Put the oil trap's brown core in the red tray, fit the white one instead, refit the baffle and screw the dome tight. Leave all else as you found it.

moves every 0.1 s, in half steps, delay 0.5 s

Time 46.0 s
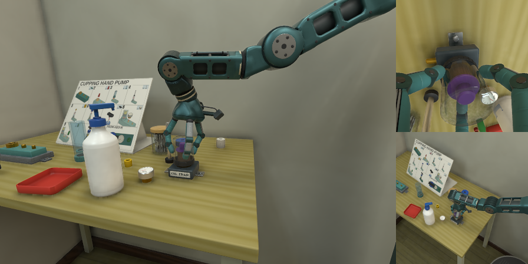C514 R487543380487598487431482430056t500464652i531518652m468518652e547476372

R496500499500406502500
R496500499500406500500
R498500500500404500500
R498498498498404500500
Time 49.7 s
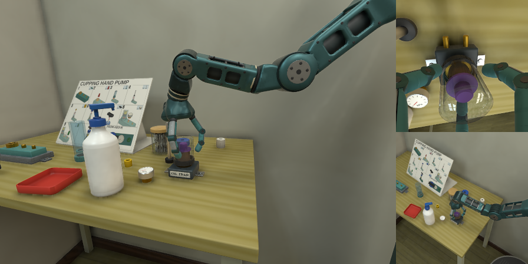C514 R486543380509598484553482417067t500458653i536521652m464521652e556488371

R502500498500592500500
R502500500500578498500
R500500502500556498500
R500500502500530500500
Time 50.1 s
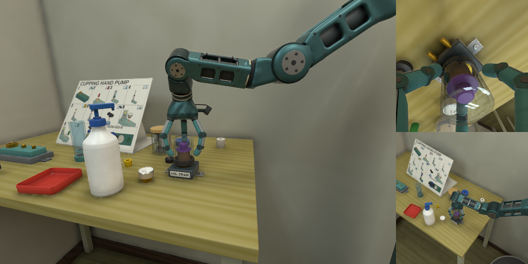C514 R487543380497598482486482403067t500458653i536521652m464521652e551482371

R502500500500510500500
hold
hold
Rt500503500i498499500m502499500
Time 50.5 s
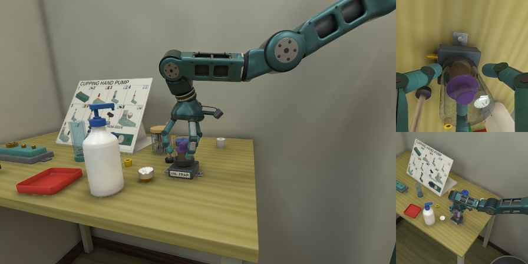C514 R487543380488598487431482429067t500458653i536521652m464521652e547475372

R498500500t500505500i496498500m504498500
Rt500505500
Rt500505500i496498500m504498500
Rt500501500i499500500m504498500
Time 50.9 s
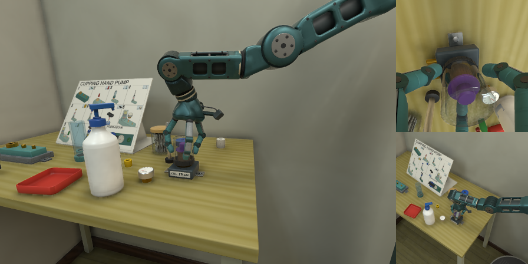C514 R487543380487598489425482436067t500458653i536521652m464521652e547475372

R500500500500496500500t500502499i499499499m501500500
R500500500500476500500t500508497i490494497m509495497
R500500500500454500500t500516495i482489494m517490494
R498500502500432500500t500519494i477487491m522487491
R498498502500414500500
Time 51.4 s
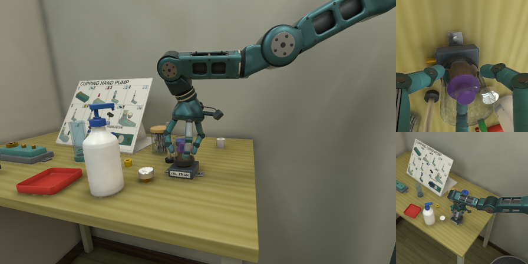C514 R487543380487598488426482436059t500463653i533519653m468519652e547475372

R498498500500406502500
R498498500500406502500
R498498500500406500500
R498498498500406500500
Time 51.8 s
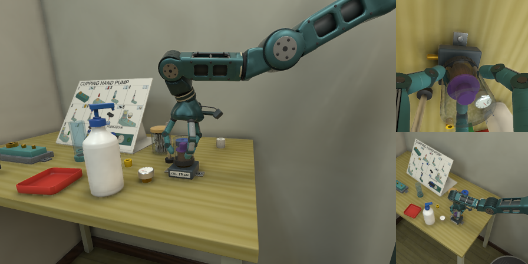C514 R487544380490598485443482419056t500464652i532518652m469518652e548477372

R498500498500406500500
R498500498500406500500
R500498498500404500500
R500496498500408502500
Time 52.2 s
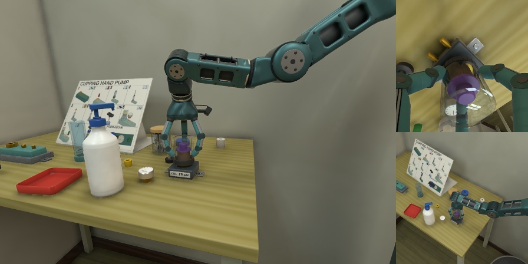C514 R486543380502598482509482402055t500465652i532518652m469518652e553484371

R500494498500424502500
R500494500500444500500
R500496502500470500500
R500498502498490500500
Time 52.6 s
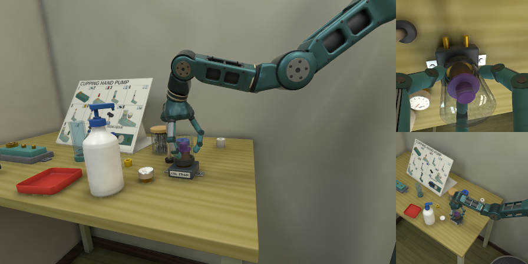C514 R486543380515598489577482439055t500465652i532518652m469518652e557490372

hold
hold
R502482500500504500500
R500464500500506500500
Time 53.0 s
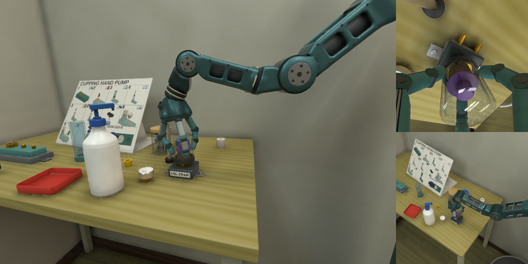C514 R486542380517598496596483477055t500465652i532518652m469518652e558491373

R500448500500508500500
R502438498500508500500
R505438493500506500500
R511448484
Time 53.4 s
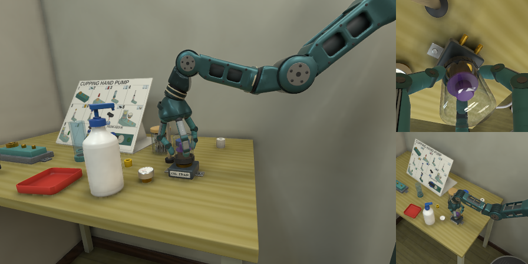C514 R486541380517598495596482477055t500465652i532518652m469518652e558491373

R520468465500498498500
R530488444500492498500
R541502428500486498500
R547510419500482500500
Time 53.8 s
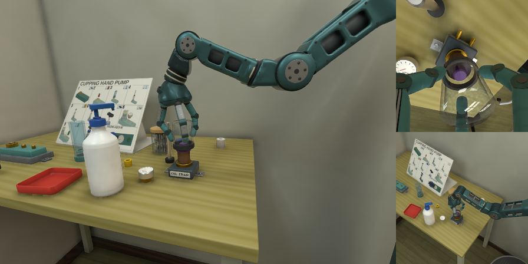C514 R487528379516598494594483472055t500465652i532518652m469518652e556489373

R547520421500482500500
R541530430500484500500
R530548448498488498500
R518564467498492498500
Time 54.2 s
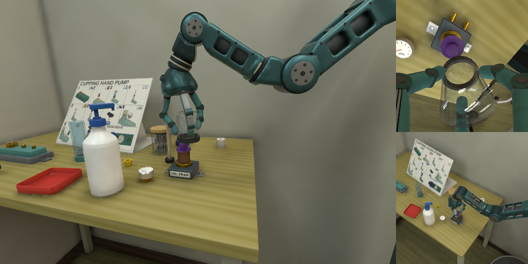C514 R493524368517598496596482477055t500465652i532518652m469518652e560493367

R509576485
R503578496
R500566500
R500550500
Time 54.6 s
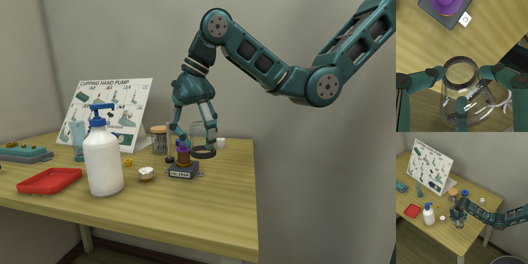C514 R502531353518598498598482489055t500465652i532518652m469518652e568500361

R500534500
R502522500
R502512500
hold
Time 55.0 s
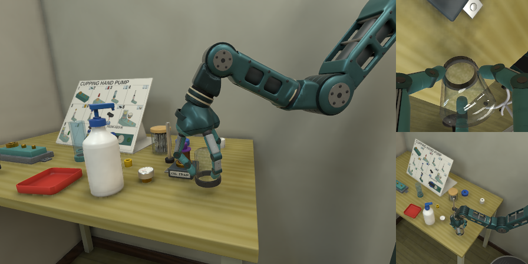C514 R503547351518598498598481491055t500465652i532518652m469518652e573503361

hold
Rt500509498i489493497m511494497
Rt500501500i499500500m501500500
Rt500499500i501500500m499500500
